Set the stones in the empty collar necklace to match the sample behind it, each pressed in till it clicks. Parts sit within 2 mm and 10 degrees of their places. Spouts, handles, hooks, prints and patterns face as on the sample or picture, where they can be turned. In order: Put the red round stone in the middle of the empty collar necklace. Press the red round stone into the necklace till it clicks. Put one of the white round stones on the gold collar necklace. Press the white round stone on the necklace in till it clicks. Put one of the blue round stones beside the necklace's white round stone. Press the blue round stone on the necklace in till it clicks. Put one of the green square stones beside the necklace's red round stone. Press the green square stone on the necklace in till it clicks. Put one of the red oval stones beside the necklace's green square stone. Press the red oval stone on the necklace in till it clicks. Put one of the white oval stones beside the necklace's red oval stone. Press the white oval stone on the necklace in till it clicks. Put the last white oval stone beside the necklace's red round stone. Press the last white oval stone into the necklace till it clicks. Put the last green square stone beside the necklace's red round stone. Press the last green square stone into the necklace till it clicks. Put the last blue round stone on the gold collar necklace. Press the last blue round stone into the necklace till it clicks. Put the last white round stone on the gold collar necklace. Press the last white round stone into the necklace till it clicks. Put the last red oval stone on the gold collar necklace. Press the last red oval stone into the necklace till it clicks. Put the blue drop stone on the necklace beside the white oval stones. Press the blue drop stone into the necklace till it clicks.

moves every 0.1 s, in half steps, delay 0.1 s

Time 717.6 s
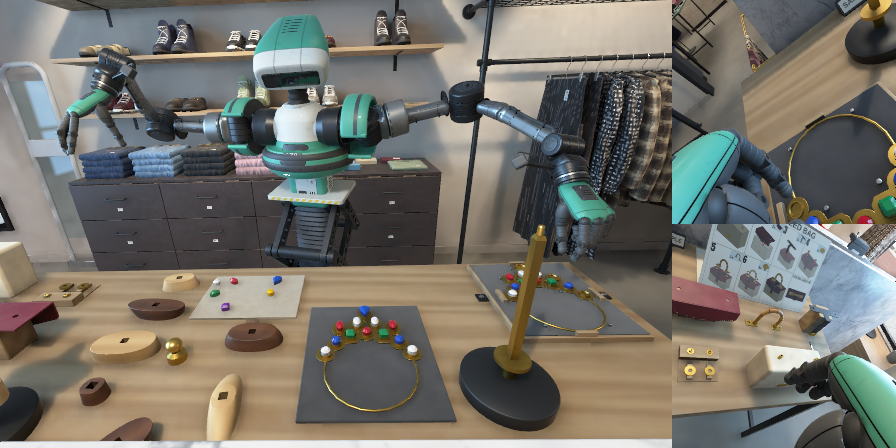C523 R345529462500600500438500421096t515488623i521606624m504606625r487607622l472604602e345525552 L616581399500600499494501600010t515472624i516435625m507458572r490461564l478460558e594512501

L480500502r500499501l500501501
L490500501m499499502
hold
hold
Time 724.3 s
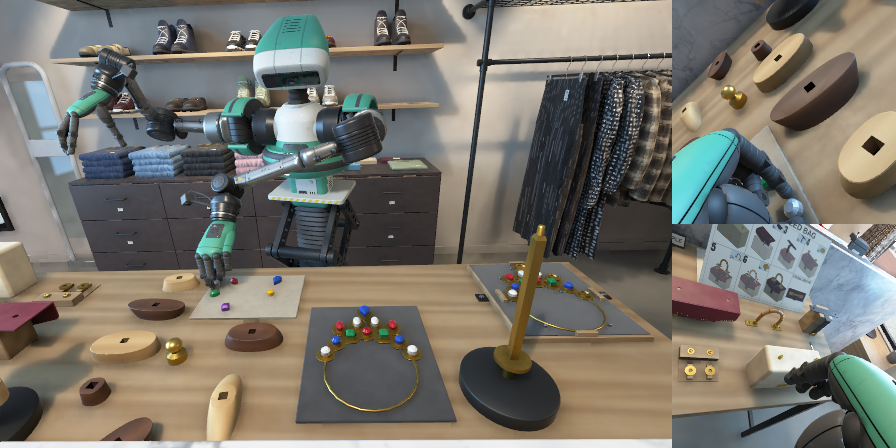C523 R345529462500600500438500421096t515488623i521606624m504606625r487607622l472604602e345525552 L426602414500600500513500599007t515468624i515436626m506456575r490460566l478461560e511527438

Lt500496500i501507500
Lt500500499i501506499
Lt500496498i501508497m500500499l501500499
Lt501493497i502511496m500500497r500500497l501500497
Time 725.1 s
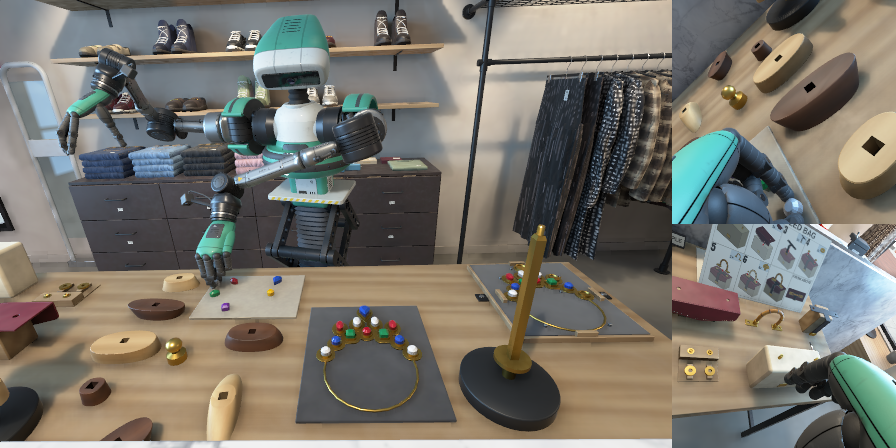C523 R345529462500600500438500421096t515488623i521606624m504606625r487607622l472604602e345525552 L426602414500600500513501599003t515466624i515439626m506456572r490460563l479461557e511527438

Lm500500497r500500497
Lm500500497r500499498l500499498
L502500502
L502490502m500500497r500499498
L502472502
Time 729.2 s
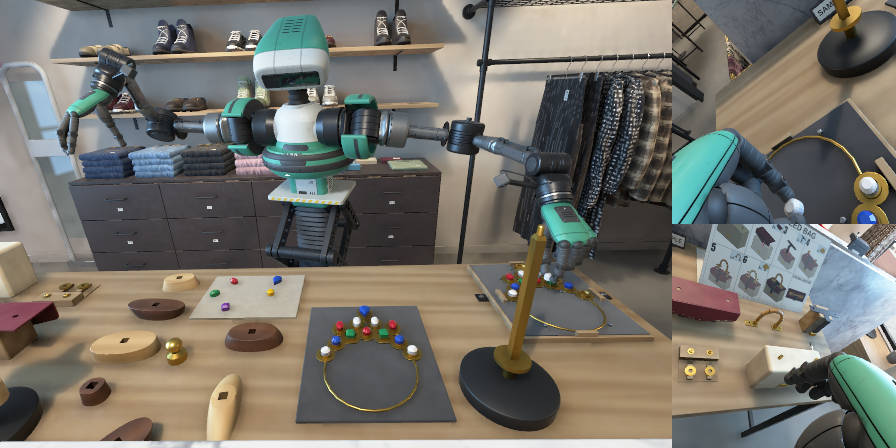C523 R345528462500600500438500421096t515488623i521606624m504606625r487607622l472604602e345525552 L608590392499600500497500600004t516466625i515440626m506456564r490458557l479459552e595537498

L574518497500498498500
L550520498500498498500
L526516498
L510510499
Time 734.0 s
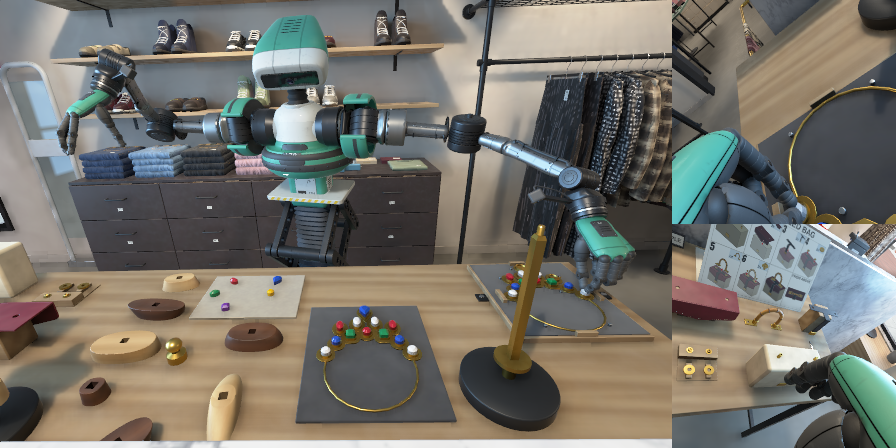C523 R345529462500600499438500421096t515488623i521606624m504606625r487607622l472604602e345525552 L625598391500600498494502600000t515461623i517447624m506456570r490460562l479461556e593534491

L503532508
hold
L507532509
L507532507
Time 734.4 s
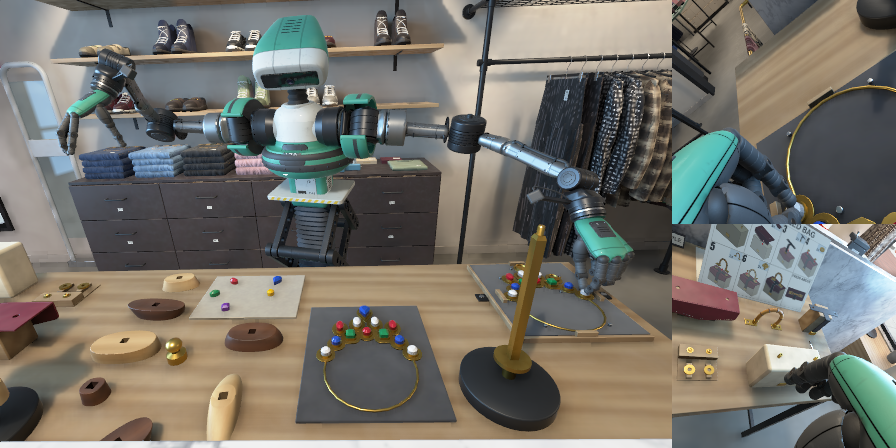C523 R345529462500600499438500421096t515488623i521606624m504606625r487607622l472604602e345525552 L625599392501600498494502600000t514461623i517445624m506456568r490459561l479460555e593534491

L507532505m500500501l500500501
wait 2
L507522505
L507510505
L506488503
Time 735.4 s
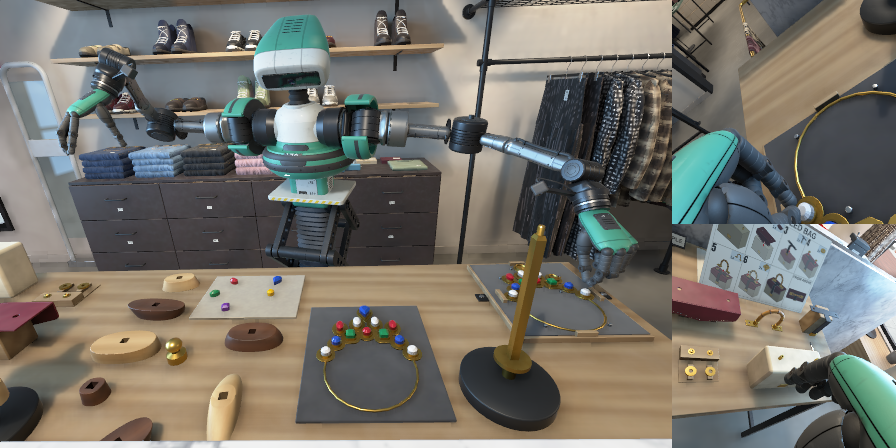C523 R346528461500600500438500421096t515488623i521606624m504606625r487607622l472604602e345525552 L625593392500600500494500600000t515460623i517447624m506456569r490459561l478460556e594534493

L442490499500492500500t500514501i498486501m500501503
L416500499500488502500t500511501i499490501m500500502r500500502l500500502
L398500501502486502500m500500502
L384500502502484500500m500500502
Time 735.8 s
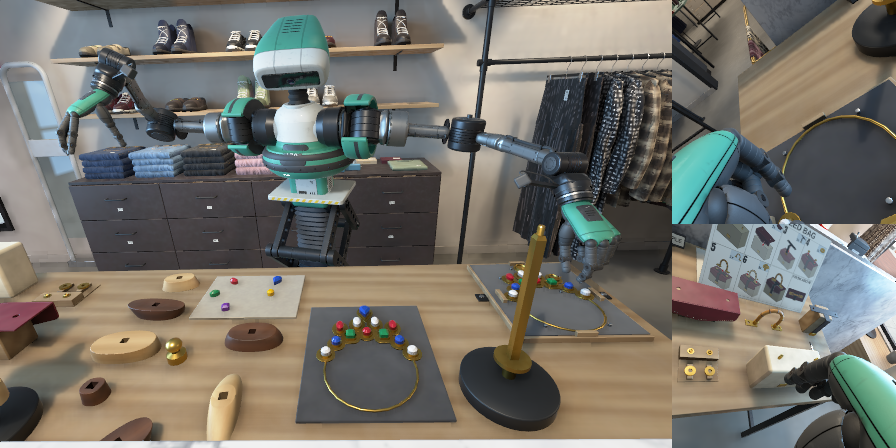C523 R345528462500600500438500421096t515488623i521606624m504606625r487607622l472604602e345525552 L614590392500600500488500599013t515473624i515433625m507457572r490459563l478460558e595535498

L380500505500484500500r500501502l501501501e501502508
L378500505500482502500e500502500
L380500505500482502500e497502486
L380500505502482502500
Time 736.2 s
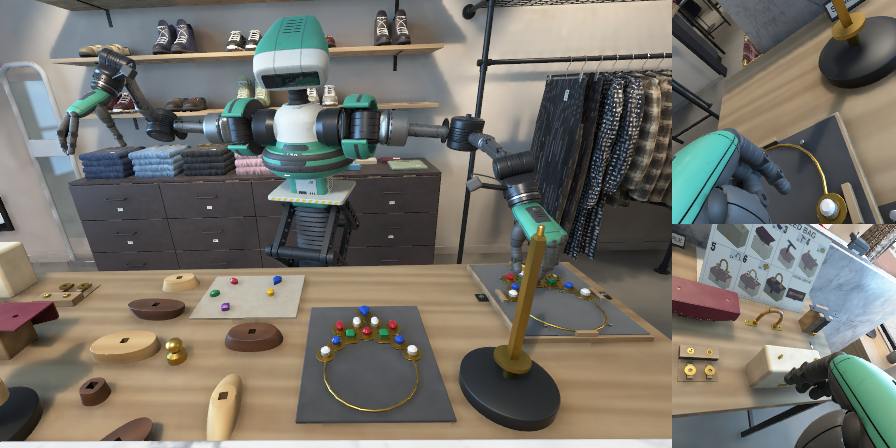C523 R345529462500600500438500421096t515488623i521606624m504606625r487607622l472604602e345525552 L590590393501600500477501597016t514476624i515431625m507457574r491460566l479461559e595535501

L382500506502484500500
L382502508502484500500
L382500510500482500500
L382500510500482502500
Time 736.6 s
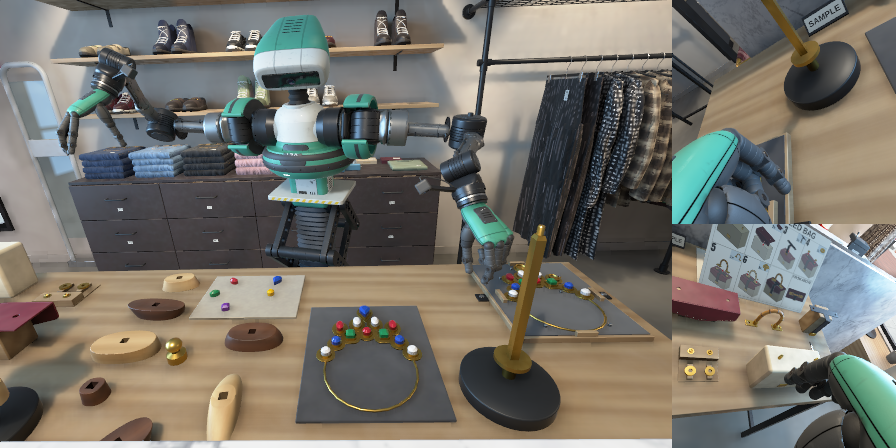C523 R346528462500600500438500421096t515488623i521606624m504606625r487607622l472604602e345525552 L566590394501600500466500594016t514476625i515431625m507457574r491460566l479461559e594533494

L384500510502482502500
L385500512502484500500
L385500512502484500500
L385500514500484500500e450478412
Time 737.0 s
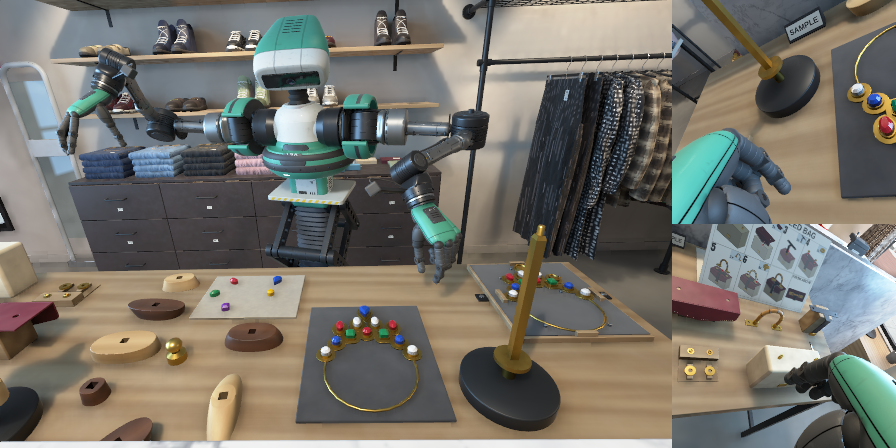C523 R346529462500600500438500421096t515488623i521606624m504606625r487607622l472604602e345525552 L542590396500600500455500589016t514476625i515431625m507457574r491460566l479461559e589530480

L385500514500482500500e438476409
L385498516500482500500e428474410
L385500518502482500500e418480413
L387500518500484500500e413482421
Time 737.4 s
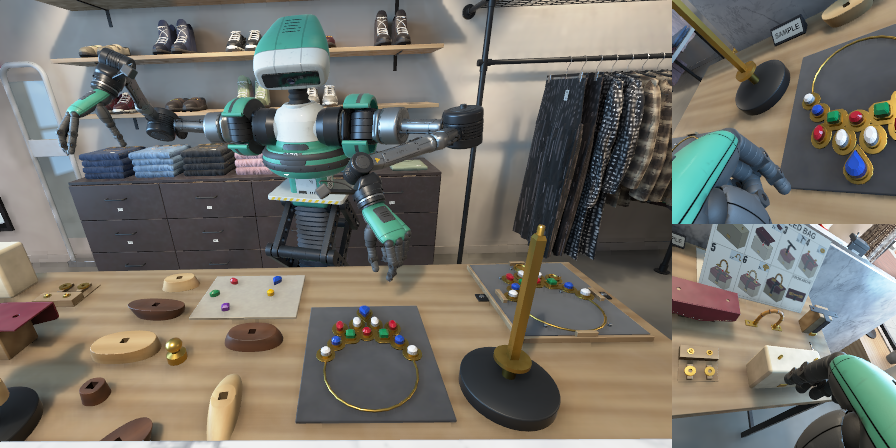C523 R345528462500600500438500421096t515488623i521606624m504606625r487607622l472604602e345525552 L519590399500600500444500583016t514476625i515431625m507457574r491460566l479461559e577525462

L387498518500484500500
L387498520500484500500
L385500522502484500500
L387500522500484500500e391500453
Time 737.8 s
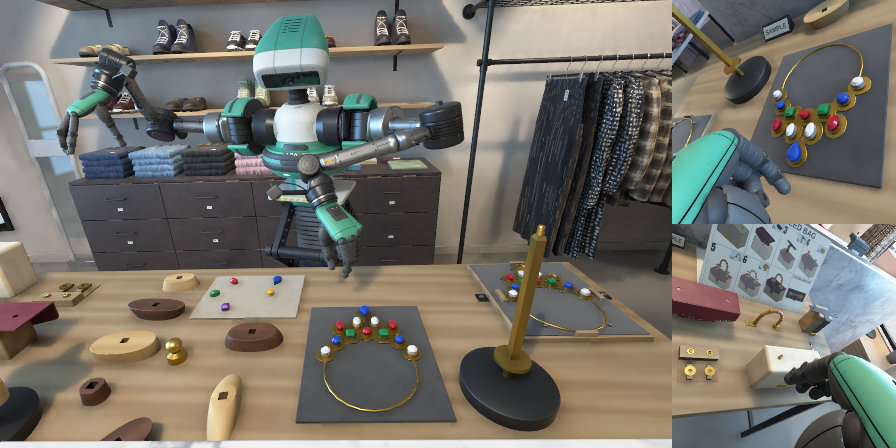C523 R345529462500600500438500421096t515488623i521606624m504606625r487607622l472604602e345525552 L495590402500600500435501576016t515476625i515431625m507457574r491460566l479461559e558523447

L387500522500484500500e384502462
L388498524500484500500e385506472
L388500526500482502500e382500482
L388498526500482502500e375478495
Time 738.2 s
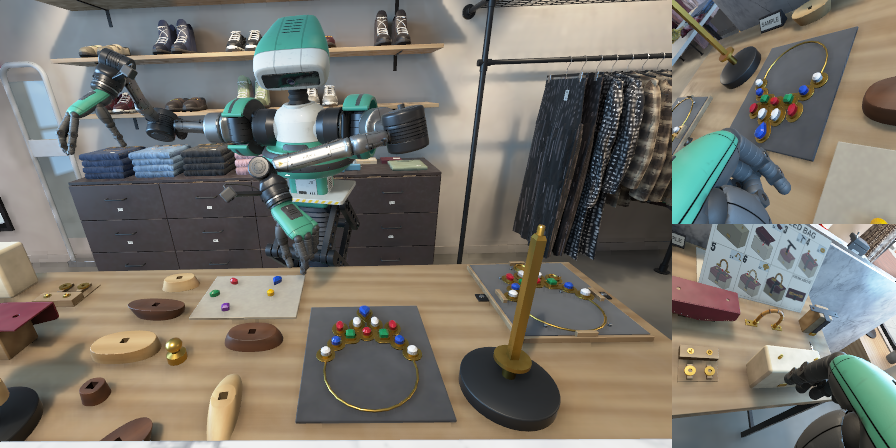C523 R345529462500600500438500421096t515488623i521606624m504606625r487607622l472604602e345525552 L472590407501600500426500568016t514476625i515431625m507457574r491460566l479461559e535524439

L390500526500484500500e372476505
L394502525500486500500e385490514
L402512527500486500500
L422518521498488502500
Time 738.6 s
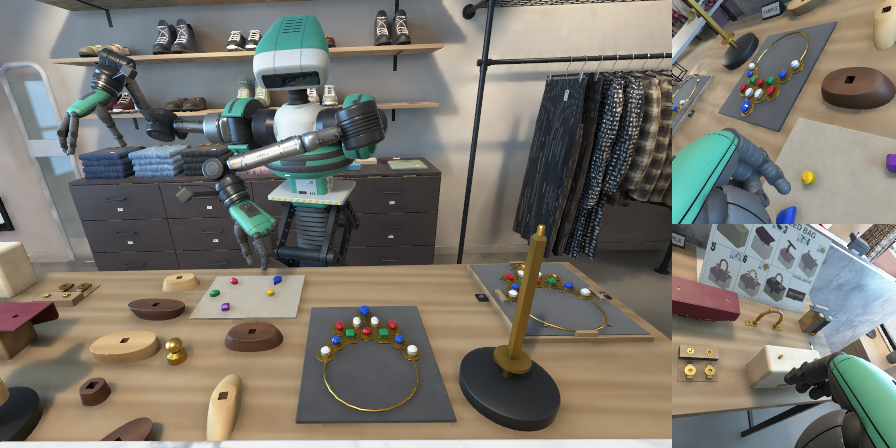C523 R345529462500600500438500421096t515488623i521606624m504606625r487607622l472604602e345525552 L450591412501600500419500559016t515476625i515431625m507457574r491460566l479461559e510521439

L443526517498492502500
L469520509
L486514503500498500500
hold
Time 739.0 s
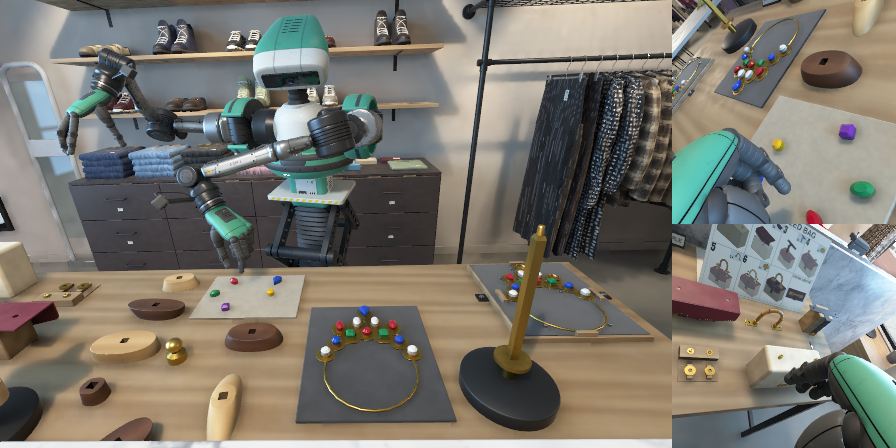C523 R345529462500600500438500421096t515488623i521606624m504606625r487607622l472604602e345525552 L437595416500600500415500553016t514476625i515431625m507457574r491460566l479461559e496526443

hold
L500500500
hold
hold
L498506500
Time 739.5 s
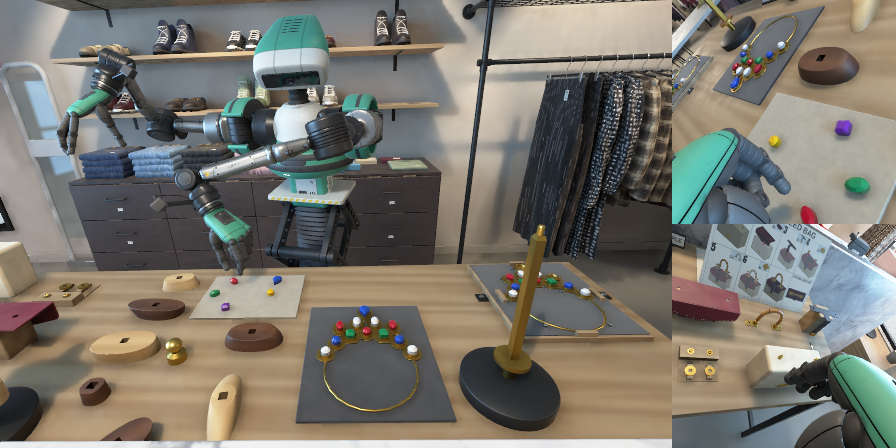C523 R345529462500600500438500421096t515488623i521606624m504606625r487607622l472604602e345525552 L436596416500600500415500553016t514476625i515431625m507457574r491460566l479461559e495526443

L496516502
L496522502
L496524502
L498522500
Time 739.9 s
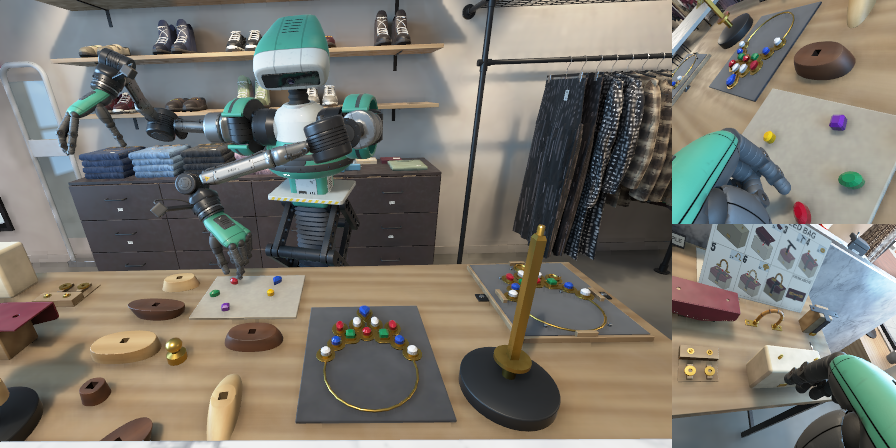C523 R345529462500600500438500421096t515488623i521606624m504606625r487607622l472604602e345525552 L436599416500600500415500553016t514476625i515431625m507457574r491460566l479461559e494528443

L500518500
L502512500
L500508500
L500504500
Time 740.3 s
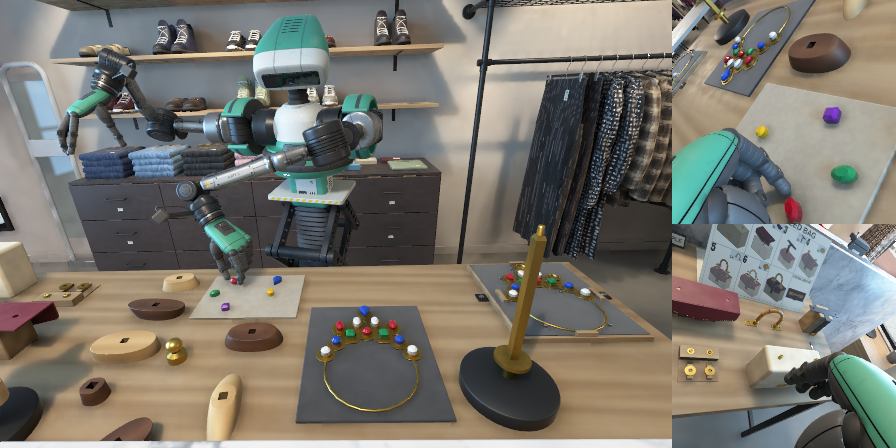C523 R345529462500600500438500421096t515488623i521606624m504606625r487607622l472604602e345525552 L436603416500600500415500553016t514476625i515431625m507457574r491460566l479461559e494530444

Lt501500500
Lt501497500i500503500
Lt501494500i500505500
hold
Lt500495500i500506500
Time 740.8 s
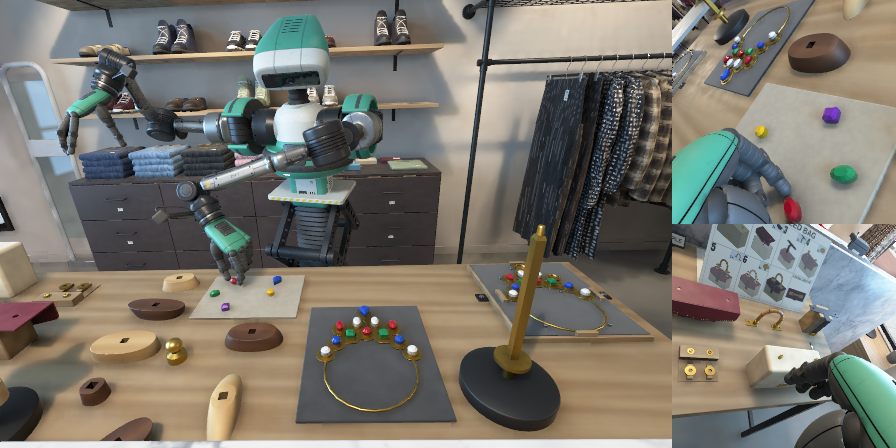C523 R345529462500600500438500421096t515488623i521606624m504606625r487607622l472604602e345525552 L436603416500600500415500553013t515472625i515433626m507457574r491460566l479461559e494530444

Lt500495500i500506500
Li501507500
Lt500499499i500504499
Lt500495498i501508497m500500499r500500499l500500499
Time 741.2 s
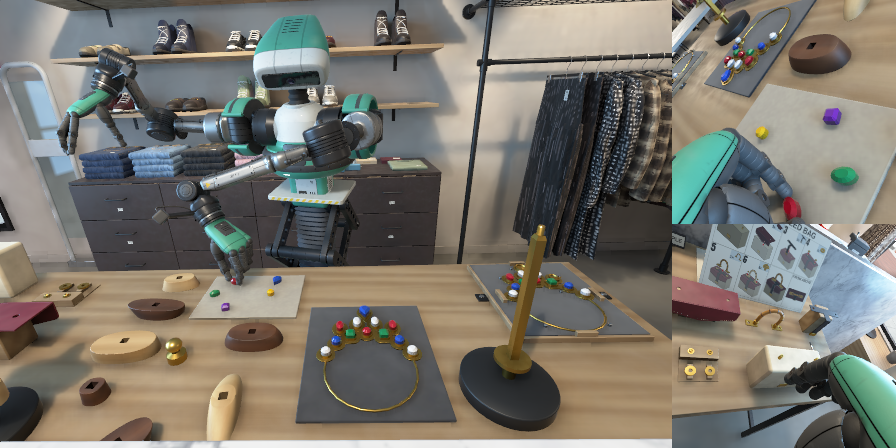C523 R345529462500600500438500421096t515488623i521606624m504606625r487607622l472604602e345525552 L436602416501600500415501553008t515469625i515435627m507457574r491460566l479461559e494530444

Lt501492498i502510497m500500497r500500497l500500497
Ll501500497
Lt501492498i501508498m500500497r500500497
Lm500500497r500500497l501499498
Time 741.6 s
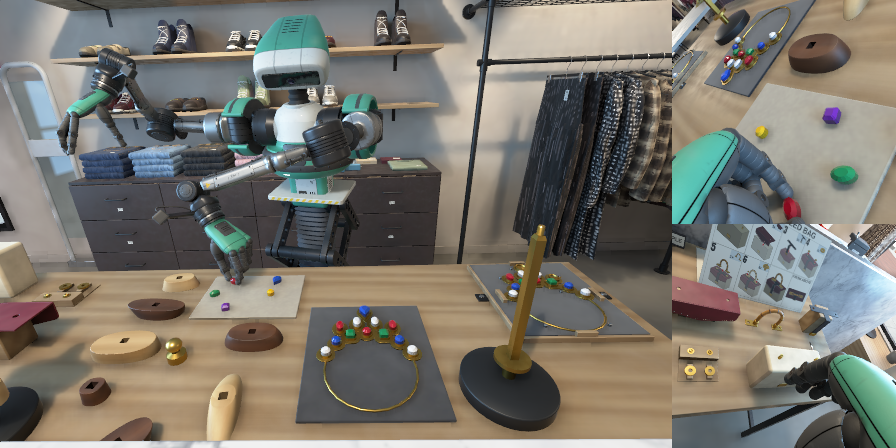C523 R345529462500600500438500421096t515488623i521606624m504606625r487607622l472604602e345525552 L436603416501600500415501553007t515469625i516437626m507457572r491460563l479461557e493530444

Lm500500497l500500498
L500500502m500500497r499500497l500500498
L500492502m500500497r499500497l500500498
L500482502
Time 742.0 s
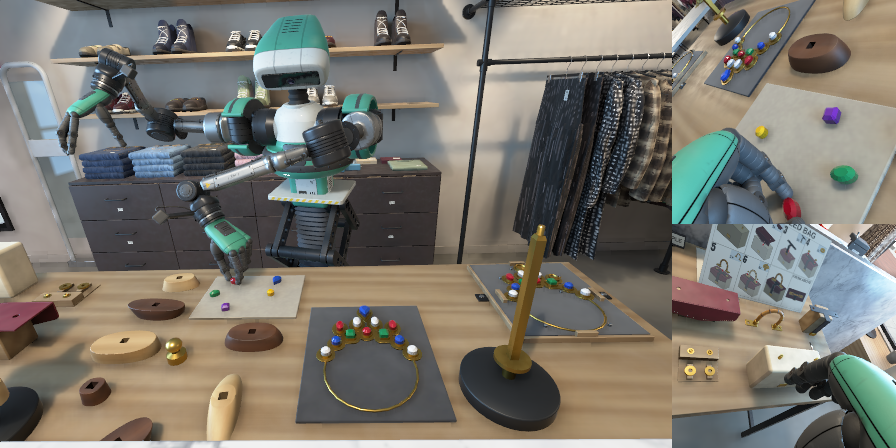C523 R345529462500600500438500421096t515488623i521606624m504606625r487607622l472604602e345525552 L436603416501600500415501553007t515469624i515437626m507457568r490460560l479461554e494530444

L502462500t501495499i501505499m500499498r500499499l500499499e508474497
L508446497500502502500r500498500e515466493
L521444492500504500500m500500501l500499501e529466489
L539456487500506500500t500495499r500499501e545470486
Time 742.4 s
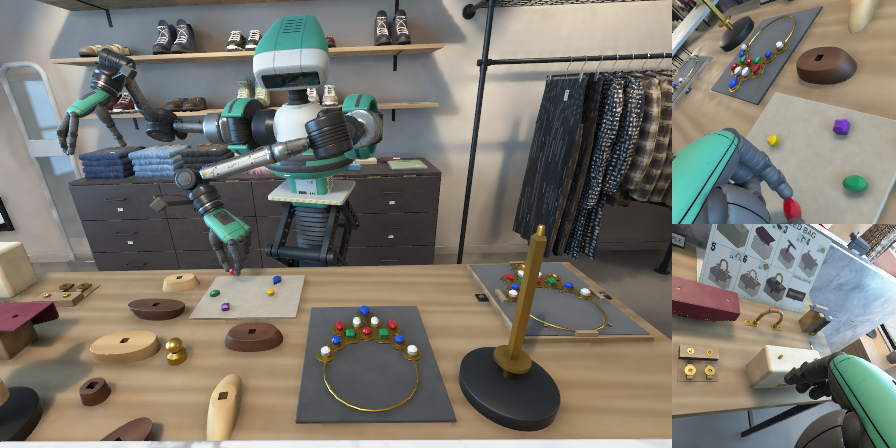C523 R345529462500600500438500421096t515488623i521606624m504606625r487607622l472604602e345525552 L436595416500600500416500554008t515469624i515437626m507456566r490459559l479460553e495526443

L561476481500510500500e565474482
L578490475500514500500e583480481
L592498472502516500500e595482484
L598500471502516500500
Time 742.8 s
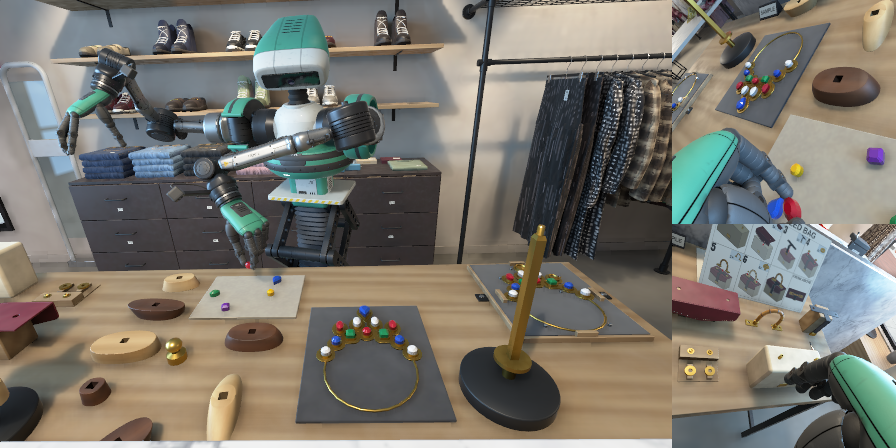C523 R345529462500600500438500421096t515488623i521606624m504606625r487607622l472604602e345525552 L449590412500600500420500560008t515469625i515437626m507456567r490458560l478459554e508521439

L602500471500516500500t501494498
L600500475500516500500t501493498i501507498
L602500477500518498500t501492498i501508498m500500499r500500499e604484513
L603500479500518498500i501509498l500500499
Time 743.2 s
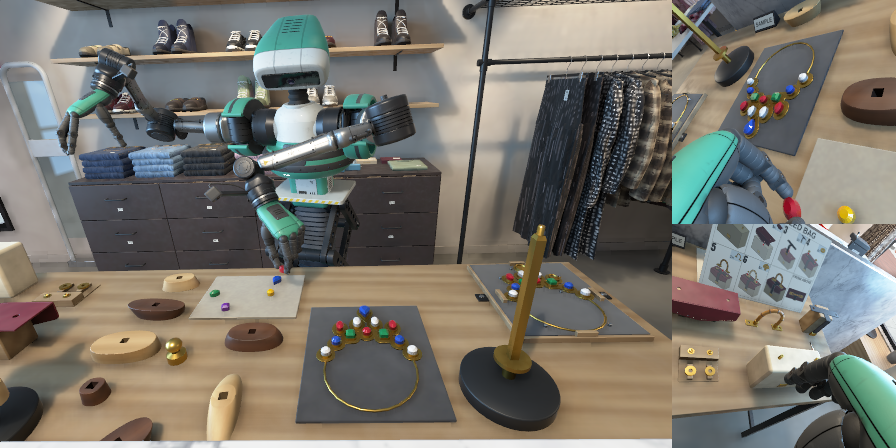C523 R345529462500600500438500421096t515488623i521606624m504606625r487607622l472604602e345525552 L470590406499600500428500569007t515469624i516437626m507456567r490458560l478459554e529518438

L603500481500516500500m500499498r500499498
L603500481500516500500t501492498l500500498
L603500483500518500500
L603500485500518500500e601502553
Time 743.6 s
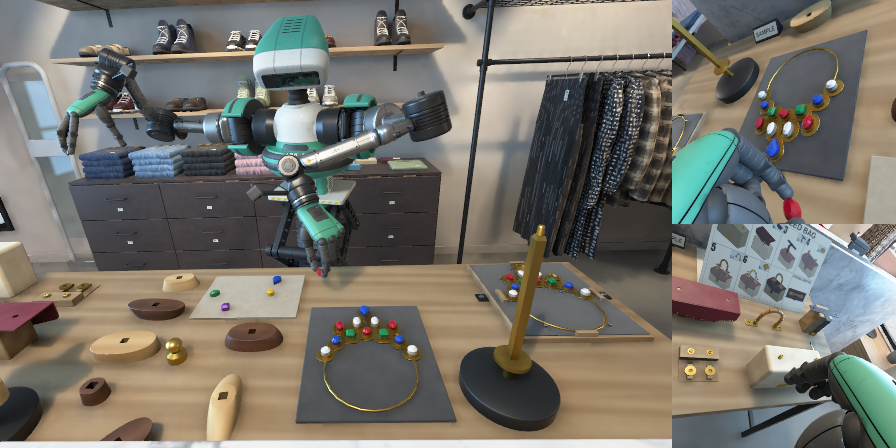C523 R345529462500600500438500421096t515488623i521606624m504606625r487607622l472604602e345525552 L491590402500600500437500578008t515469624i515437626m507455565r490458558l478459553e551517444

L603498487500516500500
L603498489500516500500
L606500493500518500500
L606500493500518500500
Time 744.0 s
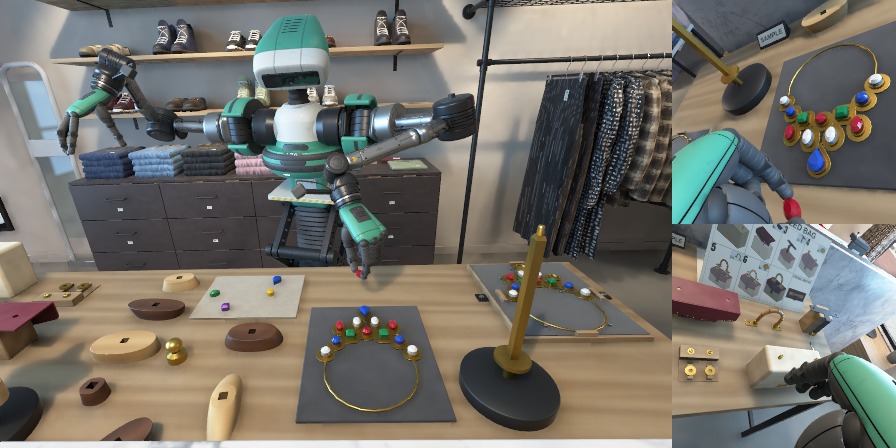C523 R345529462500600500438500421096t515488623i521606624m504606625r487607622l472604602e345525552 L512590399500600500447500585008t515469624i515437626m507455565r490457558l478459552e571519456

L608500495500516500500
L606500497500516500500
L608500498498518500500
L608500498498518500500
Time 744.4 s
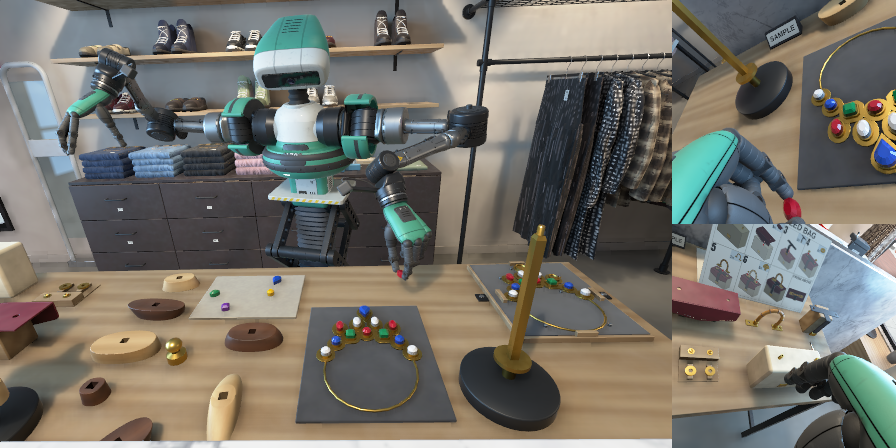C523 R345529462500600500438500421096t515488623i521606624m504606625r487607622l472604602e345525552 L534590398500600500457499590008t515469624i515437626m507455565r490457558l478459552e586527474

L608500500498518500500e532544594
L609498502500518500500e524542586
L609500504500518500500e515544581
L611500506500516498500e510532573
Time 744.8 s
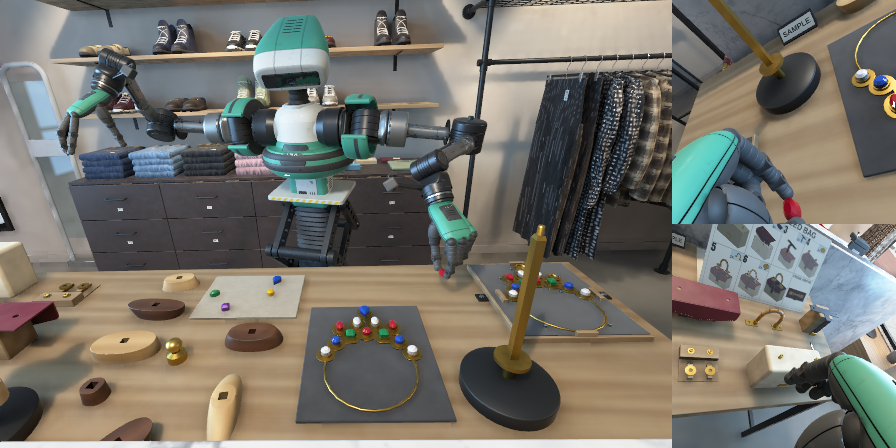C523 R345529462500600500438500421096t515488623i521606624m504606625r487607622l472604602e345525552 L556590399499600500469500595008t515469624i515437626m507455565r490457558l478459552e594535493

L611500510498516498500e506524566
L613500512498518500500e503518558
L613498512500518500500e500516546
L613498512500518500500e497518532
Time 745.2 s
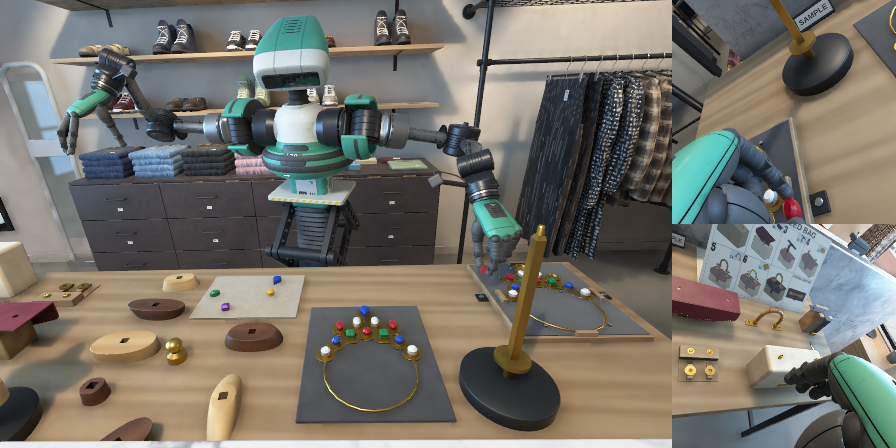C523 R345529462500600500438500421096t515488623i521606624m504606625r487607622l472604602e345525552 L579590401499600500481500598008t515469624i515437626m507455565r490457558l478459552e595541507

L614498514498518498500
L614502518498518498500
L612506520500516498500
L602508517500516498500e499508494
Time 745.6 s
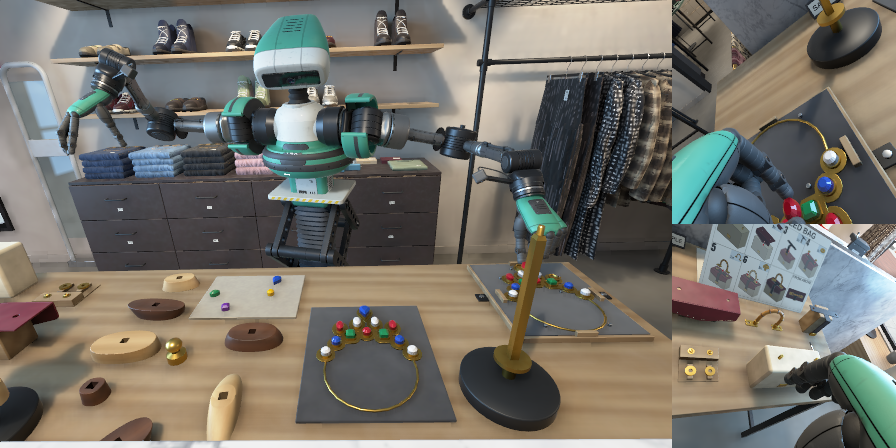C523 R346529462500600500438500421096t515488623i521606624m504606625r487607622l472604602e345525553 L603590404500600500493500600008t515469624i515437626m507455565r490457558l478459552e595543512

L584516515500514498500e499508490
L559522511500510498500e499510488
L535518507
L516514505500502500500
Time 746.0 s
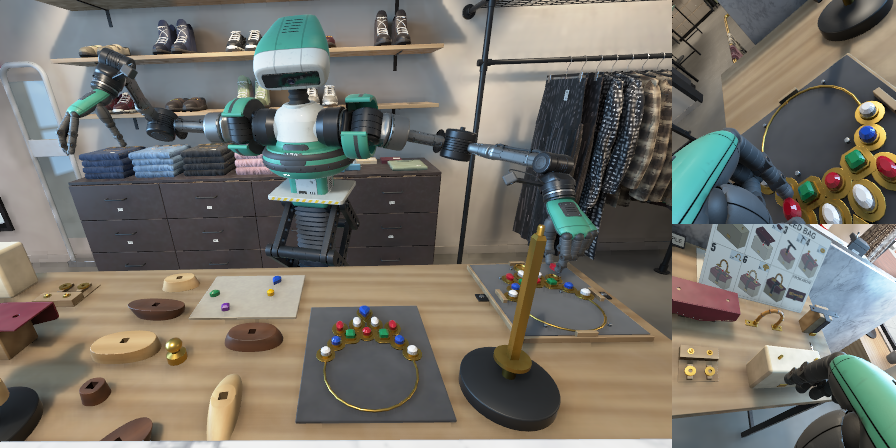C523 R346529462500600500438500421096t515488623i521606624m504606625r487607622l472604602e345525552 L618594407500600500501500600008t515469624i515437626m507455565r490457558l478459552e594545511

Lt501494499i500506498
L500502500t501495499i500505498m500500501r500501501l501500501
Ll501500502
Lm499501502r500501502
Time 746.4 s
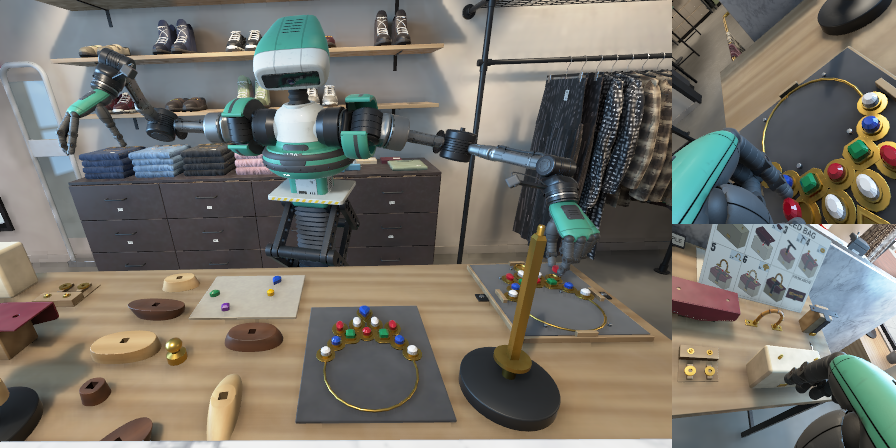C523 R345529462500600500438500421096t515488623i521606624m504606625r487607622l472604602e345525552 L619595408500600500502500600008t516470625i515437626m507455566r490458558l478459553e594545511

L500500500
L500502500
L498506500500502500500
L498512500
L498514500
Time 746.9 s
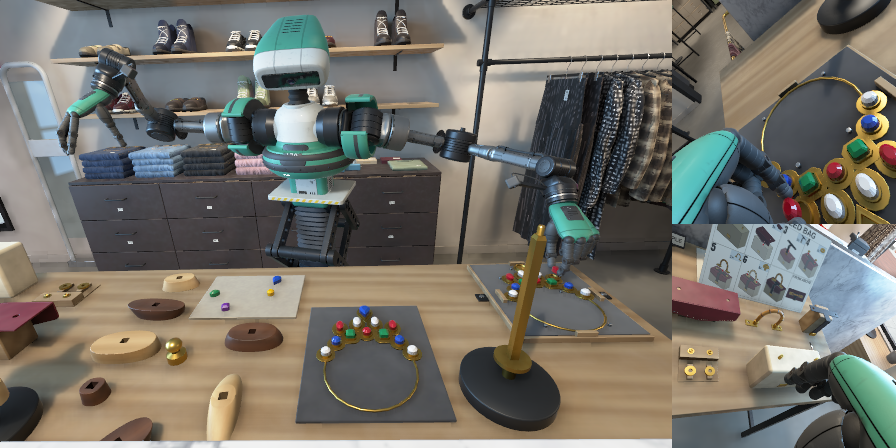C523 R345529462500600500438500421096t515488623i521606624m504606625r487607622l472604602e345525552 L619596408500600500502500600008t516470625i515437625m506456567r490459560l479459554e594545511

L500512500
L500510500
L500510500
L500508500t500496499i500504499
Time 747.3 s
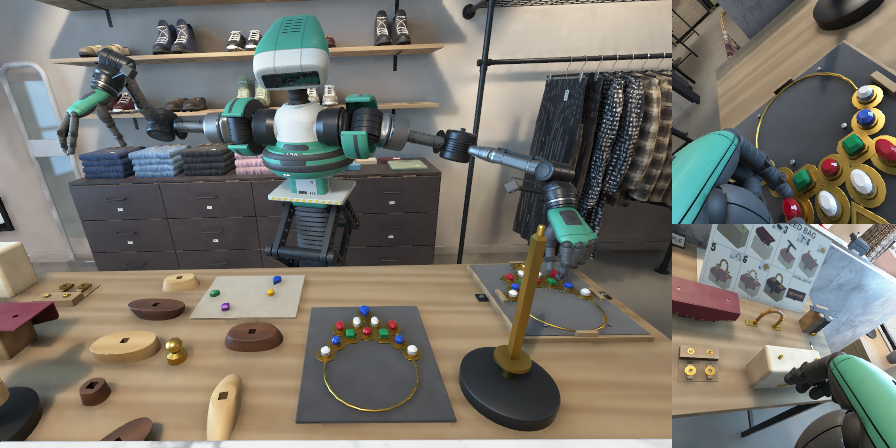C523 R345529462500600500438500421096t515488623i521606624m504606625r487607622l472604602e345525552 L619599408500600500502500600008t516470625i515437625m506456567r490459560l479459554e594545510

Lt500499500i500501500
Lt500501500i500499500
Lt500501500i500499500
Lt500502500i500498500
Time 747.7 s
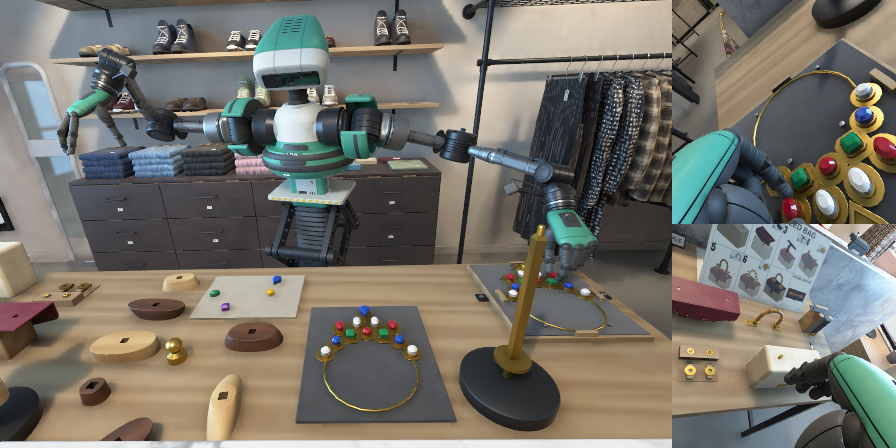C523 R345529462500600500438500421096t515488623i521606624m504606625r487607622l472604602e345525552 L619599408500600500502500600009t516470625i515436626m506456567r490459560l479459554e594545510

Lt500503500i500497500
Lt500503500
hold
Lm500500502r500500502l500501501
